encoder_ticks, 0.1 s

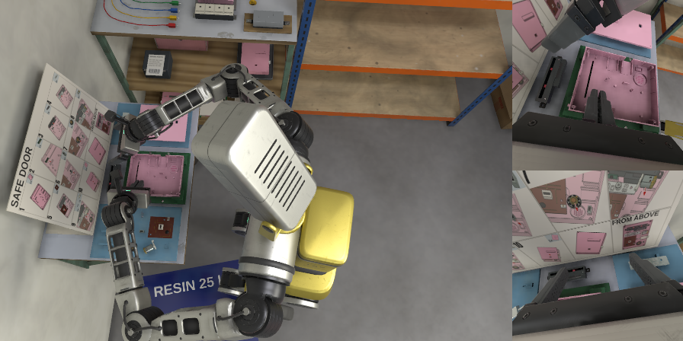R joints 57 44 -61 103 -140 66 44, 578 -182 75, 67 13 -73, 19 -98 0, 110. L joints 63 19 -73 88 -102 57 -21, 478 -80 42, 11 -65 -75, -99 -16 0, 3. Torso joints 353. Base. Camera 79 231 1204, 4 -35 -94, -98 -20 3
2699,2554,1352,3217,457,2800,2545,110,2767,2269,1217,3044,888,2693,1809,3,353,0,0,2048

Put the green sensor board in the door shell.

2699,2554,1352,3217,457,2801,2545,110,2764,2272,1219,3047,887,2687,1807,0,353,0,0,2048
